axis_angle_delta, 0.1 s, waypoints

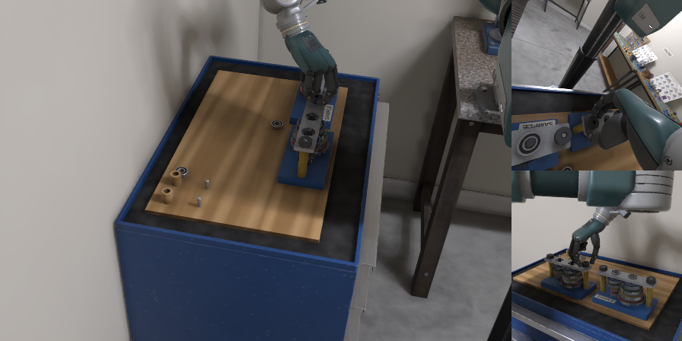R 422 -201 127, -2 2 -100, -81 58 3, 29, tips 15 25 125, 24 69 125, 7 68 125, -10 40 66, -22 40 59. Base. Camera 334 950 831, 14 -77 -62, -98 -21 3

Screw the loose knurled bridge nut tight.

position: -0.1 0.0 0.0; rotation: -0.05 -0.02 1.00 16.5; gripper: 2.8; thumb: -0.1 -0.1 0.0; index: 0.0 0.0 0.0; little: 0.1 -0.1 0.1
base: 0.0 0.0 0.0
